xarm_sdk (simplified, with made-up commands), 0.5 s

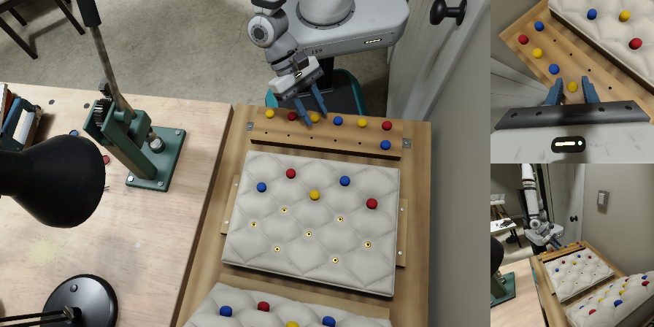R 433 -94 21, 57 34 -74, 51 -86 -1, 34. Camera 888 -179 738, -44 -11 -89, 9 98 -16
arm.set_servo_cartesian([432.9, -94.4, 20.6, -179.4, -41.9, 30.2])
arm.set_gripper_position(266)

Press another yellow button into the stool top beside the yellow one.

arm.set_servo_cartesian([432.8, -94.2, 17.6, -179.5, -41.9, 30.2])
arm.set_gripper_position(3)
